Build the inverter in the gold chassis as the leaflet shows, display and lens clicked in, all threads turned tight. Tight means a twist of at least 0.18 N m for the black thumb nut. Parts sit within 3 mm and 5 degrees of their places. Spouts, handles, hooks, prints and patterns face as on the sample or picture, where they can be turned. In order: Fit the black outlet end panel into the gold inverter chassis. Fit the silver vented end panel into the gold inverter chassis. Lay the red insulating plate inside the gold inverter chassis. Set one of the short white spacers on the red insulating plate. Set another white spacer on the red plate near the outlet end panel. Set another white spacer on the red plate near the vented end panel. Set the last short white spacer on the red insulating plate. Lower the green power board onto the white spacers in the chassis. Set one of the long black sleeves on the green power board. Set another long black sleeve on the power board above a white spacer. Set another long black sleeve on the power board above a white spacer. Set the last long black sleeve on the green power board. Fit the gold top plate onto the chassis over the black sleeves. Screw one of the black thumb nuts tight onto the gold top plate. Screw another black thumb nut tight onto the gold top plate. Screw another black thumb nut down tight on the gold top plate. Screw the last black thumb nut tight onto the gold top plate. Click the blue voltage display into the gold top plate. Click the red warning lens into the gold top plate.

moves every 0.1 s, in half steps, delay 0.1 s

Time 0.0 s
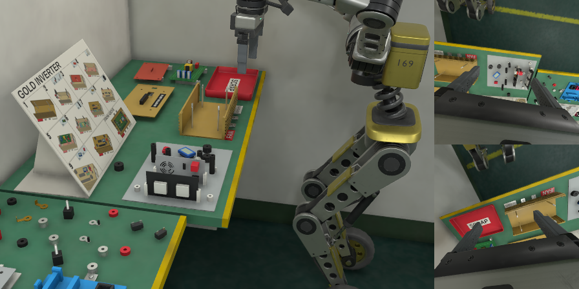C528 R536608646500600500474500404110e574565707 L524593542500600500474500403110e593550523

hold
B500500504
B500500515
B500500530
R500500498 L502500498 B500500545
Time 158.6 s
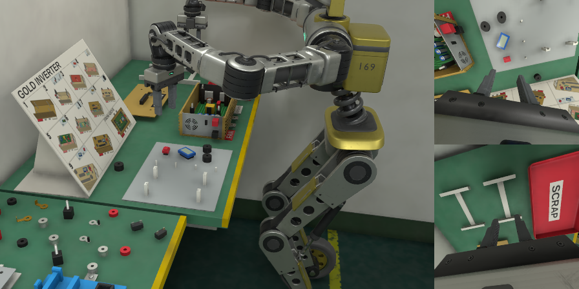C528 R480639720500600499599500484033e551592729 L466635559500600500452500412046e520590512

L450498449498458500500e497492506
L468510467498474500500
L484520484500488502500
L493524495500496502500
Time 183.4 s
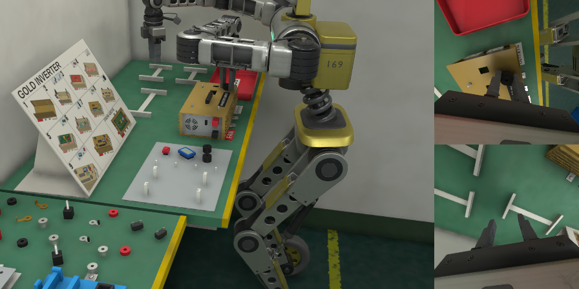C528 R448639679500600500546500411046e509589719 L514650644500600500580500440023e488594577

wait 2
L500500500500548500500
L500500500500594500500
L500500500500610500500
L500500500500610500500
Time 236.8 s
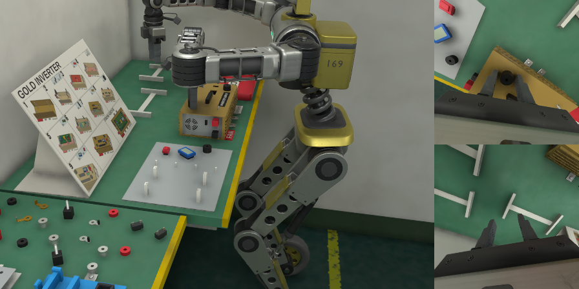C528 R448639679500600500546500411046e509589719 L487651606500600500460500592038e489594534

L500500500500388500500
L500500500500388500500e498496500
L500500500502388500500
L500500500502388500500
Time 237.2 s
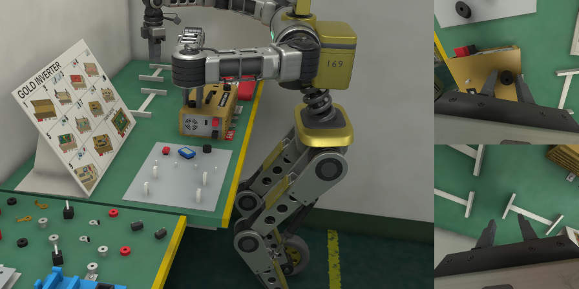C528 R448639679500600500546500411046e509589719 L487651606499600500405499531038e489594534

L500500500500390500500
L500500500500390498500e498496502
L500500500500388498500
L500500500500388500500
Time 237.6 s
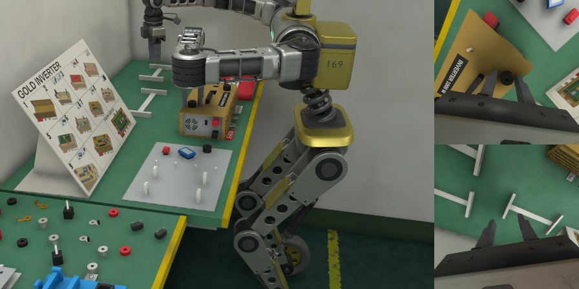C528 R448639679500600500546500411046e509589719 L487651606500600500413500451038e489594534

L500500500500388500500
L500500500500388500500
L500500500500388500500
L500500500500390500500e500498498
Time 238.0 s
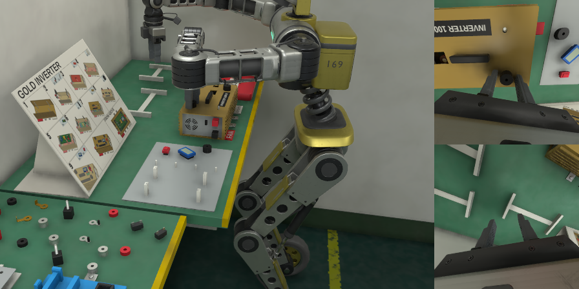C528 R448639679500600500546500411046e509589719 L487651606500600500479500402038e489595534

L500500500502390500500
L500500500502388500500
L500500500500388500500
L500500500500388500500e500500500
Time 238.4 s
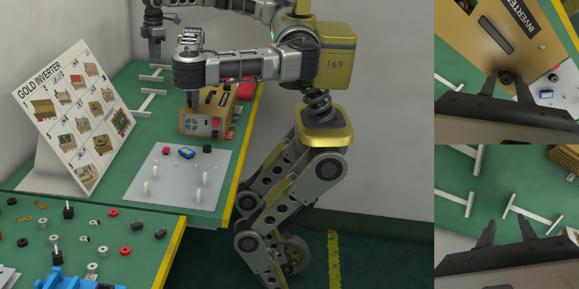C528 R448639679500600500546500411046e509589719 L487651606500600500558500419038e489595534

L500500500500388500500
L500500500500396500500
L500500500500436500500e500500498
L500500500500478500500
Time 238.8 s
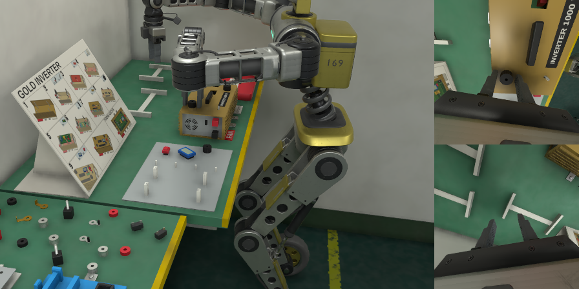C528 R448639679500600500546500411046e509589719 L487651606500600500597500476038e489595534

L500500500500496500500
L500500500500500500462
hold
hold
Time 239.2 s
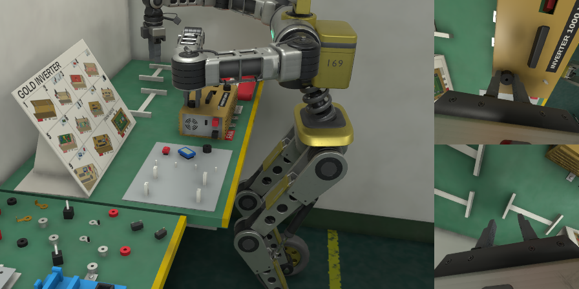C528 R448639679500600500546500411046e509589719 L487651606499600500597500476024e489595534

hold
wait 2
L500500500500546500500
L500500500500592500500
L500500500500610500500e500494498
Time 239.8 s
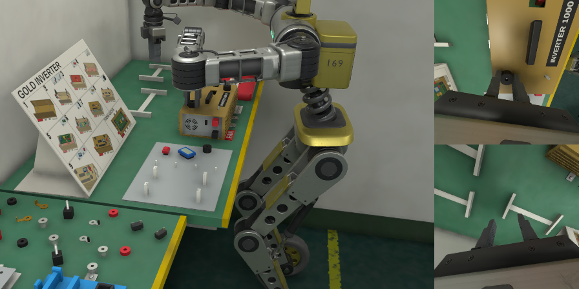C528 R448639679500600500546500411046e509589719 L487651606500600500584500445024e489595534

L502500500500612500500
L502500500500612500500
L502500500500612500500
L502500500500612500500
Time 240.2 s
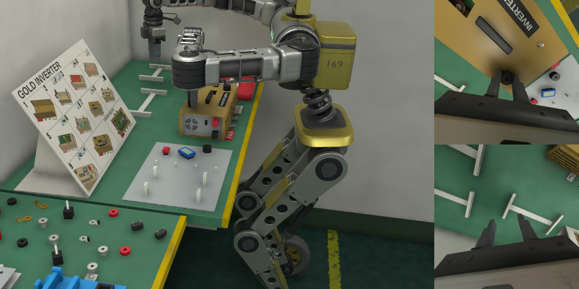C528 R448639679500600500546500411046e509589719 L487651606500600500516500401024e489595534

L502500500500612500500e500492498
L502500500500612500500
L502500500500612502500
L502500500500612502500
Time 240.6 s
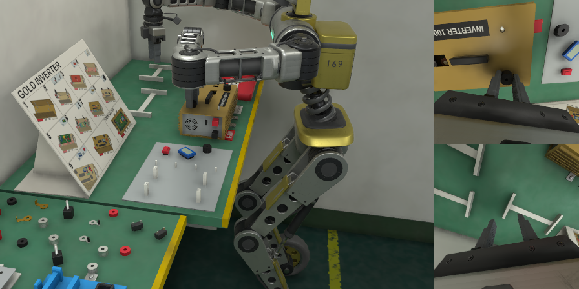C528 R448639679500600500546500411046e509589719 L487651606500600500437500422024e489594534

L502500498500612502500
L500500498500612502500
L500500498500612502500e500492500
L500500498500610502500
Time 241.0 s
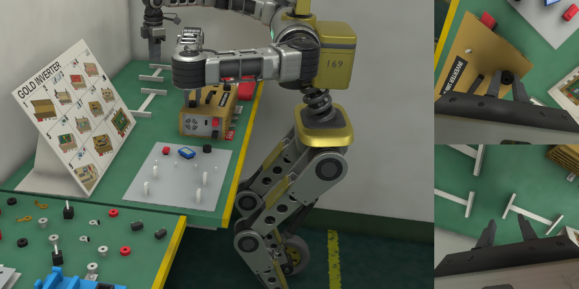C528 R448639679500600500546500411046e509589719 L487651606500600500400501495024e489594534

L500498498500610502500
L500498498500612502500
L500498498500612502500
L500498498500612502500e500494498
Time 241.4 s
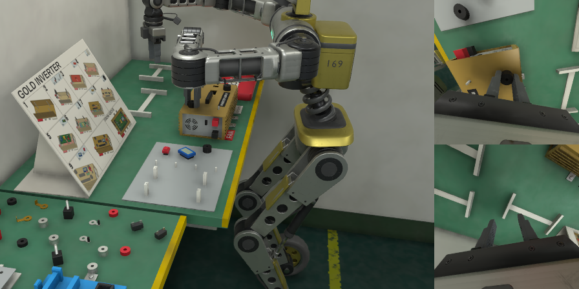C528 R448639679500600500546500411046e509589719 L487651606501600500429501570024e489594534

L500498500502612502500
L500498500502612502500
L500498500502612502500
L500498500502612502500e500496496
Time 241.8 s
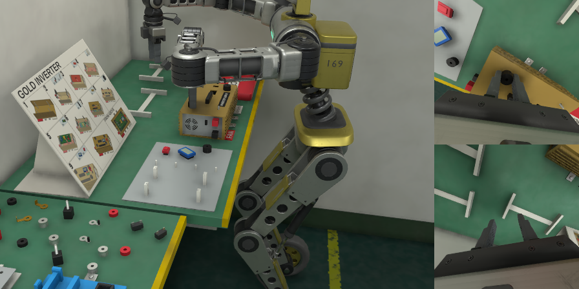C528 R448639679500600500546500411046e509589719 L487651606500600499505501600024e489594535

L500498500502612502500
L500498500502612500500
L500498500502612500500
L500498500502612500500e500498498
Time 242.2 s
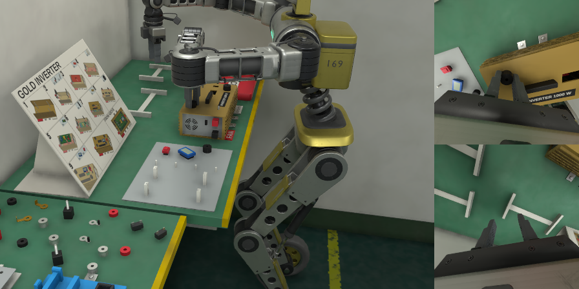C528 R448639679500600500546500411046e509589719 L487651606500600500578501563024e489594534

L500498500502604500514
L500498500502566500500
hold
hold
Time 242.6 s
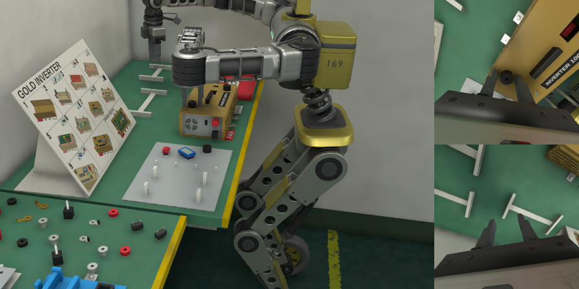C528 R448639679500600500546500411046e509589719 L487650606499600500598500518038e489593534

L500500500500494500500
L500500500500462500500
L500500500500426500500
L500500500500410500500e498498502
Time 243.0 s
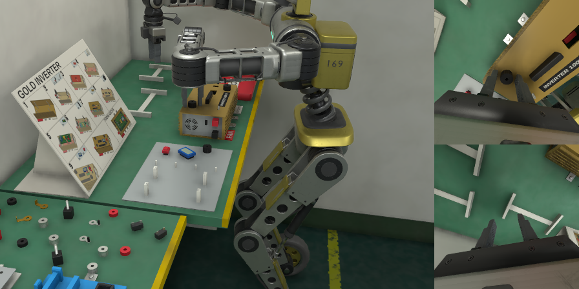C528 R448639679500600500546500411046e509589719 L487650606499600500589500545038e489594534

L500500500500408500500
L500500500500406500500
L500500500500412500500e498500500
L500500500500446500500
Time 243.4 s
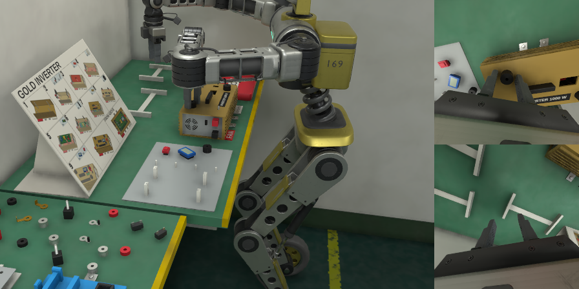C528 R448639679500600500546500411046e509589719 L487650606499600500541500591038e489594534

hold
L500500500500498500500
L500500500500500500462
hold
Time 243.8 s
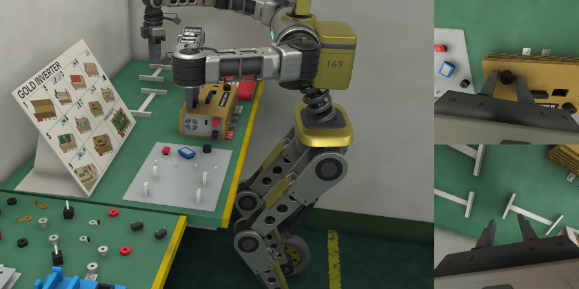C528 R448639679500600500546500411046e509589719 L487650606499600500533500594024e489593534

hold
hold
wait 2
L500500500500536500500
L500500500500572500500
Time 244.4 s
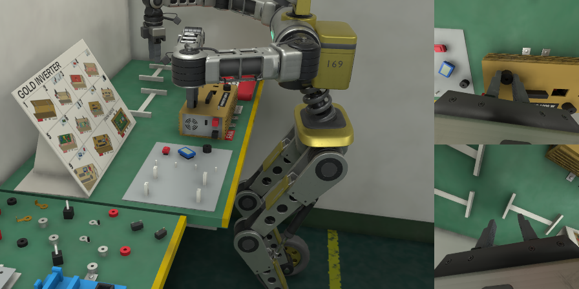C528 R448639679500600500546500411046e509589719 L487650606500600500542500591023e489594534

L500500500500588500500e498496500
L500500500500582500500
L500500500500554500500
hold
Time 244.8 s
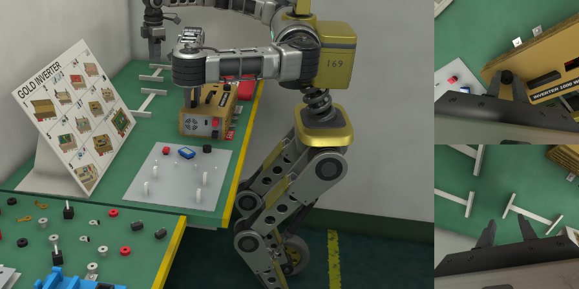C528 R448639679500600500546500411046e509589719 L487650606500600500581500558023e489593534

hold
hold
L500500500500506500513
hold
hold
